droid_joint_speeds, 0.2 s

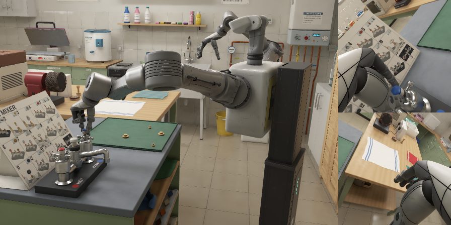R joints 27 98 16 111 -84 93 -150, 446 -400 1238, 0 0 -100, 100 0 0, 104, tips 9 -10 133, 25 112 135, 7 113 135, -11 113 131. L joints 103 107 -117 124 73 -34 36, 561 482 1028, 5 0 -100, -98 17 -5, 8, tips 16 -33 134, 17 -66 135, 7 -48 68, -11 -47 60. Torso joints 697. Base. Camera -352 1361 1464, 49 -82 -28, -86 -52 2

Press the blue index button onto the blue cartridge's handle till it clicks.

[0.00, 0.00, 0.00, 0.00, 0.00, 0.00, 0.00, 0.00, 0.000, 0.000, 0.000, 0.000, 0.000, 0.000, 0.000, 0.000, 0.000, 0.000, 0.000, 0.000, 0.00, 0.00, 0.00, 0.00, 0.00, 0.00, 0.00, 1.00, 0.000, 0.000, 0.000, 0.000, 0.000, 0.000, 0.000, 0.000, 0.000, 0.000, 0.000, 0.000, 0.000, 0.000, 0.000, 0.00]
